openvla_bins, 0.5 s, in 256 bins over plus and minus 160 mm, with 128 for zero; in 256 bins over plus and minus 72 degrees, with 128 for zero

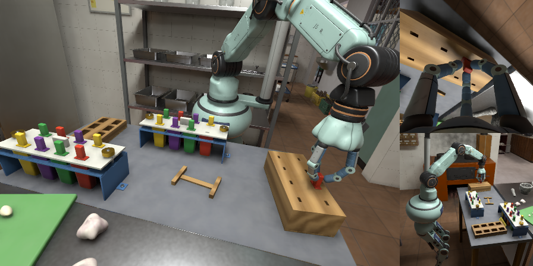R 294 100 476, -9 89 45, -8 44 -89, 18, tips 0 -17 146, 15 9 146, -14 8 147. Base. Camera 383, 8 -89 -45

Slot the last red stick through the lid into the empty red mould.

128 128 128 128 128 128 0 128 131 127 124 126 127 132 126 127 128 128 128
